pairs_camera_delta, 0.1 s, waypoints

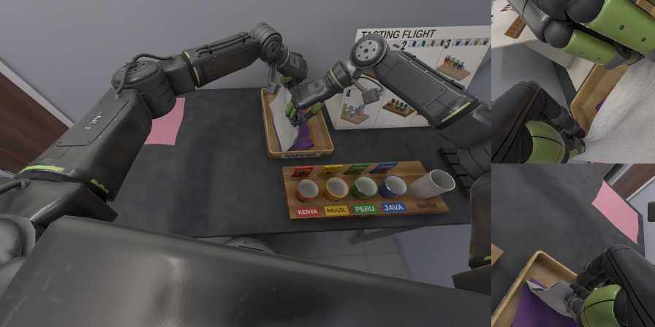R 164 -123 564, 0 49 87, -100 3 -2, 0, tips 16 50 120, 16 61 125, 4 56 124, -13 54 122, -27 55 109. L 147 -270 644, -2 5 100, -100 4 -2, 0, tips 13 -40 125, 19 -53 126, 4 -50 126, -13 -47 121, -27 -49 109. Base. Head 10 60. Camera 537, 0 -50 -87

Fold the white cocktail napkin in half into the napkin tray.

R: position x=+15 y=+5 z=+9 rotation rx=+0.0 ry=+0.1 rz=-0.1 grip=+1 thumb thumb_x=+4 thumb_y=+24 thumb_z=-15 index index_x=+3 index_y=-21 index_z=-8 middle middle_x=+0 middle_y=-7 middle_z=-3 ring ring_x=+0 ring_y=+1 ring_z=+0 little little_x=+0 little_y=+0 little_z=+0 | L: position x=+15 y=+5 z=+9 rotation rx=+0.0 ry=+0.1 rz=+0.0 thumb thumb_x=+4 thumb_y=-22 thumb_z=-9 index index_x=+0 index_y=+16 index_z=-6 middle middle_x=+1 middle_y=+8 middle_z=-4 ring ring_x=+0 ring_y=+0 ring_z=+0 little little_x=+0 little_y=+0 little_z=+0 | base forward=+0 left=+1 turn_left=+0.0 | head pan=-0.9 tilt=-0.3
